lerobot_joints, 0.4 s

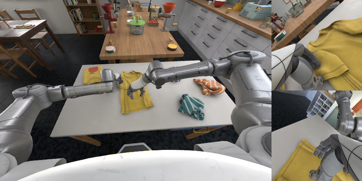R joints 69 54 -83 127 80 -42 -11, 475 -43 887, 0 0 -100, -11 99 0, 43, tips 14 21 134, 25 80 136, 7 81 135, -11 81 131. L joints 54 43 -77 106 26 -63 75, 654 93 818, 1 -1 -100, -98 22 -1, 29, tips 15 -30 133, 25 -74 135, 7 -75 135, -12 -73 132. Torso joints 723. Base. Camera 129 -7 1413, 60 -5 -80, -9 -100 0
{"right_j1.pos": 68.7, "right_j2.pos": 54.3, "right_j3.pos": -82.8, "right_j4.pos": 127.4, "right_j5.pos": 80.2, "right_j6.pos": -41.8, "right_j7.pos": -11.3, "right_grip.pos": 42, "right_thumb_x.pos": 13.7, "right_thumb_y.pos": 21.0, "right_thumb_z.pos": 133.9, "right_index_x.pos": 24.9, "right_index_y.pos": 80.5, "right_index_z.pos": 135.5, "right_middle_x.pos": 6.6, "right_middle_y.pos": 80.8, "right_middle_z.pos": 135.2, "right_ring_x.pos": -11.2, "right_ring_y.pos": 81.0, "right_ring_z.pos": 131.4, "left_j1.pos": 54.4, "left_j2.pos": 43.1, "left_j3.pos": -77.1, "left_j4.pos": 105.9, "left_j5.pos": 25.8, "left_j6.pos": -63.4, "left_j7.pos": 74.8, "left_grip.pos": 28, "left_thumb_x.pos": 15.2, "left_thumb_y.pos": -29.6, "left_thumb_z.pos": 133.3, "left_index_x.pos": 24.7, "left_index_y.pos": -74.3, "left_index_z.pos": 134.6, "left_middle_x.pos": 6.7, "left_middle_y.pos": -75.2, "left_middle_z.pos": 135.2, "left_ring_x.pos": -11.5, "left_ring_y.pos": -73.5, "left_ring_z.pos": 131.7, "t1.pos": 722.8, "forward.pos": 0.0, "left.pos": 0.0, "turn_left.pos": 0.0}

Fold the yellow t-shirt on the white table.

{"right_j1.pos": 68.8, "right_j2.pos": 54.3, "right_j3.pos": -82.8, "right_j4.pos": 127.4, "right_j5.pos": 80.2, "right_j6.pos": -41.8, "right_j7.pos": -11.3, "right_grip.pos": 42, "right_thumb_x.pos": 13.4, "right_thumb_y.pos": 21.3, "right_thumb_z.pos": 133.9, "right_index_x.pos": 24.8, "right_index_y.pos": 80.5, "right_index_z.pos": 135.5, "right_middle_x.pos": 6.6, "right_middle_y.pos": 80.9, "right_middle_z.pos": 135.2, "right_ring_x.pos": -11.2, "right_ring_y.pos": 81.1, "right_ring_z.pos": 131.3, "left_j1.pos": 54.5, "left_j2.pos": 42.7, "left_j3.pos": -77.1, "left_j4.pos": 105.0, "left_j5.pos": 26.2, "left_j6.pos": -63.1, "left_j7.pos": 74.4, "left_grip.pos": 4, "left_thumb_x.pos": 16.3, "left_thumb_y.pos": -45.8, "left_thumb_z.pos": 129.2, "left_index_x.pos": 23.9, "left_index_y.pos": -62.7, "left_index_z.pos": 132.4, "left_middle_x.pos": 6.7, "left_middle_y.pos": -68.3, "left_middle_z.pos": 133.4, "left_ring_x.pos": -11.5, "left_ring_y.pos": -68.2, "left_ring_z.pos": 131.7, "t1.pos": 722.7, "forward.pos": 0.2, "left.pos": 0.0, "turn_left.pos": 0.0}
